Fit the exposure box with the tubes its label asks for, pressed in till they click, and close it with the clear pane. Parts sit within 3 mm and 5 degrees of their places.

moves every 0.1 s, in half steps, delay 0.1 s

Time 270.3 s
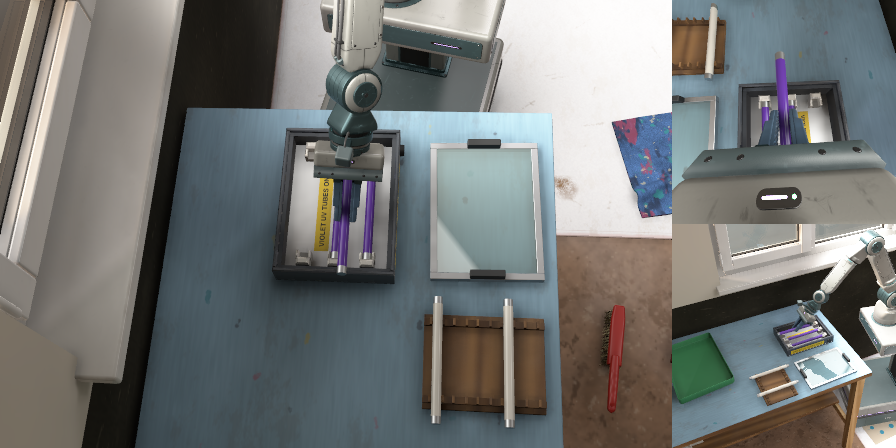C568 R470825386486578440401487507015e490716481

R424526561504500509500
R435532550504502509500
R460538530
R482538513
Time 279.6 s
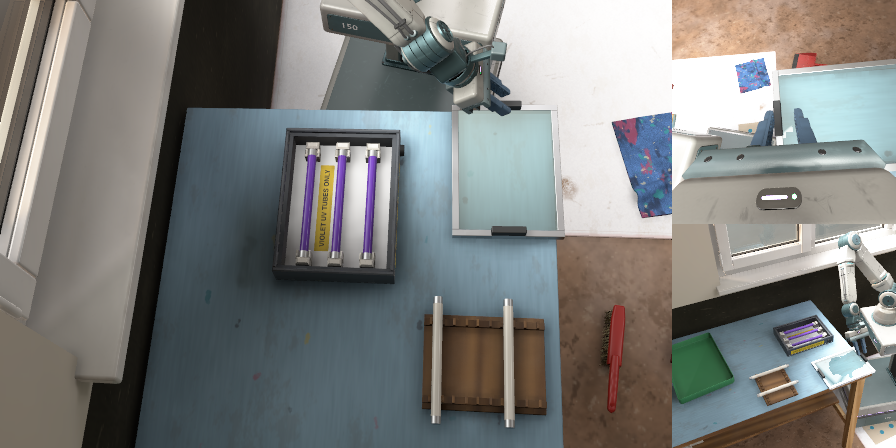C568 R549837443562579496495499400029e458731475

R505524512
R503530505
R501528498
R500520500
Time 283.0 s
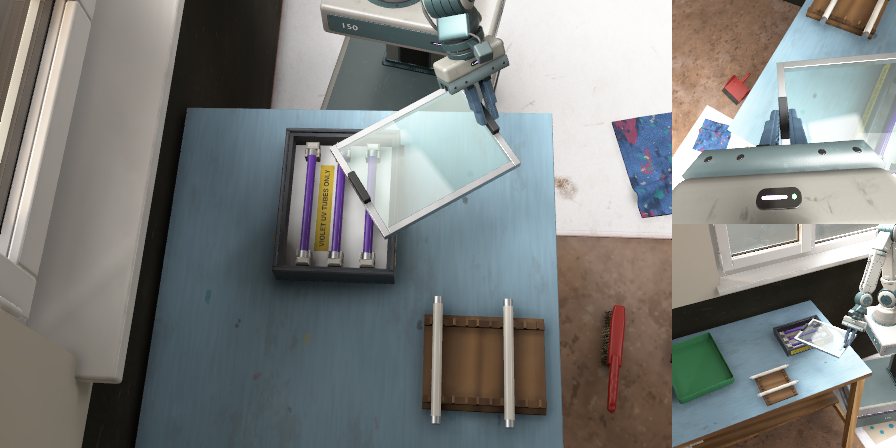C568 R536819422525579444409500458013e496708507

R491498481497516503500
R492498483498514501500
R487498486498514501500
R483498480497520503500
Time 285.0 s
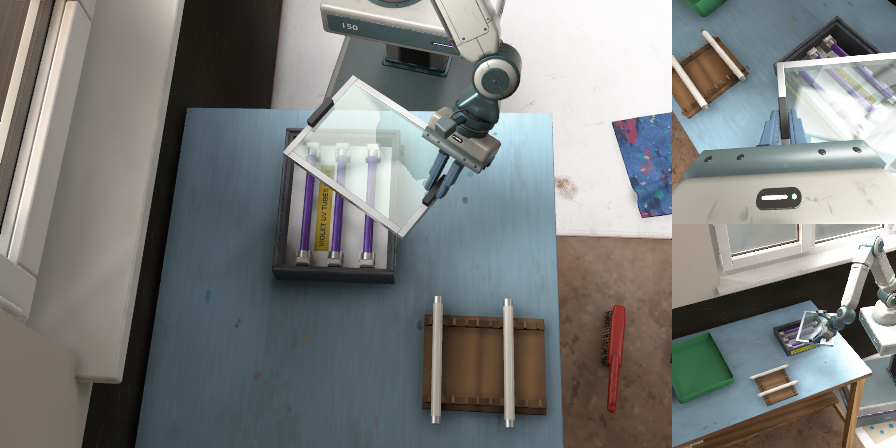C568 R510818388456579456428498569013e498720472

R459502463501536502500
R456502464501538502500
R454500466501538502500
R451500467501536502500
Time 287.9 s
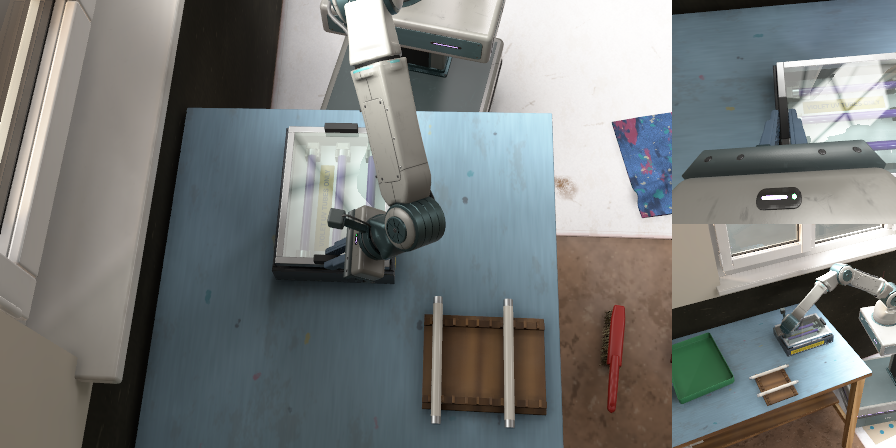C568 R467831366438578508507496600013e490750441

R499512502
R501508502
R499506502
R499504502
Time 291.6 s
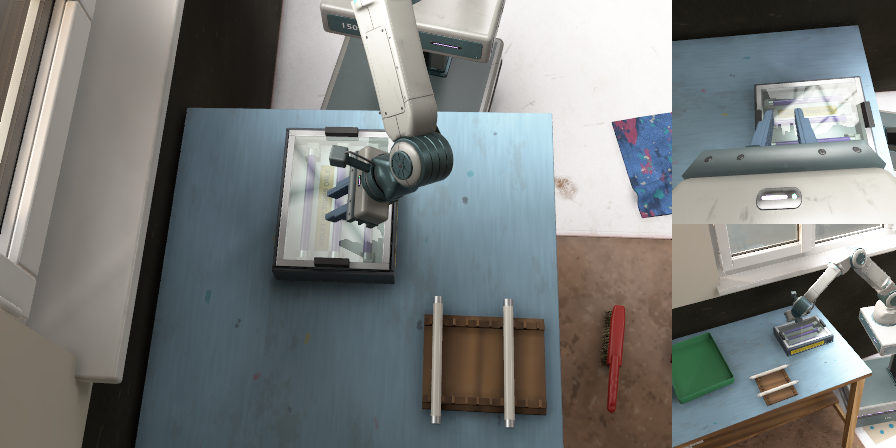C568 R470809381439579508508496600030e490732457

done
